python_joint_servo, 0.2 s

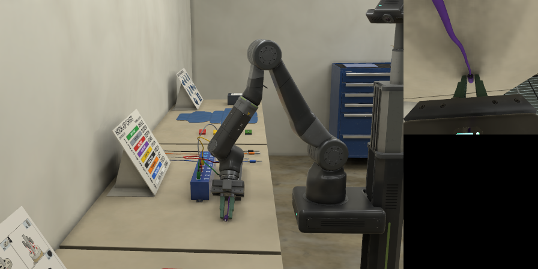R joints -12 40 105 66 42 53, 426 193 816, 6 64 -77, -100 9 0, 18. Torso joints 406. Base. Camera 369 1689 1487, 9 -96 -25, -100 -8 -2
arm.servo_j([-0.216, 0.707, 1.835, 1.153, 0.734, 0.932])
arm.gripper.move(0.018)
torso.move(0.406)
base.move(0.000, 0.000, 0.000)

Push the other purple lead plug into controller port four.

arm.servo_j([-0.217, 0.708, 1.835, 1.155, 0.732, 0.931])
arm.gripper.move(0.000)
